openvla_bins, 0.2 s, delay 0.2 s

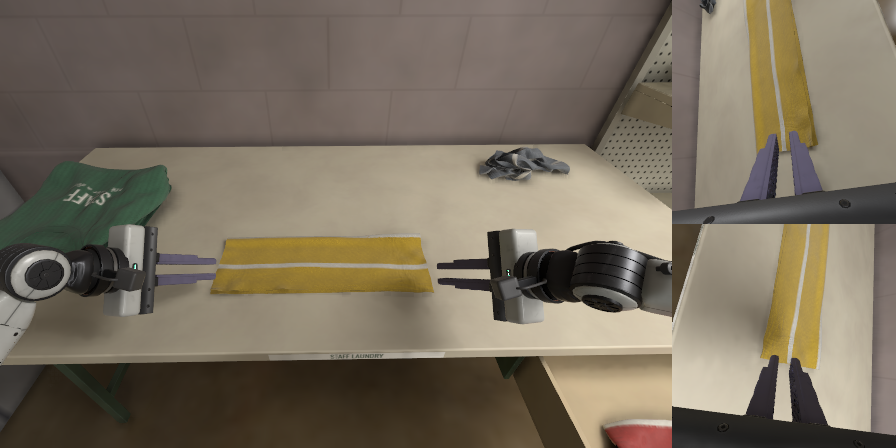R 203 91 600, -39 13 91, -2 -99 13, 16. L -242 84 611, 44 11 89, 2 99 -14, 16. Base. Head 0 40. Camera 1337, 0 -77 -64

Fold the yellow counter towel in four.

129 127 126 128 128 128 32 127 128 127 128 128 128 32 128 128 128 128 128
